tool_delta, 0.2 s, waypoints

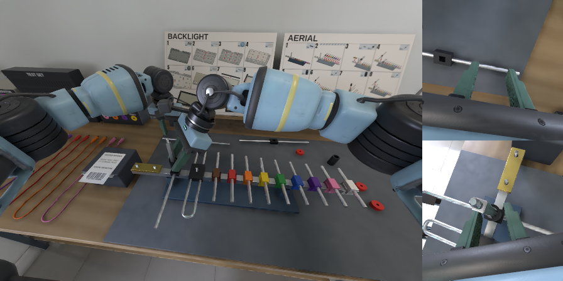R -99 298 249, -53 82 -23, -41 0 91, 34. L -162 358 453, 1 100 0, -99 1 13, 43. Base. Camera 428, 0 67 75, 100 0 0

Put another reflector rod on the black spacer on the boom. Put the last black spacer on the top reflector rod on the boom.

R492498472499498503500 L500452498500500500500 B500500500
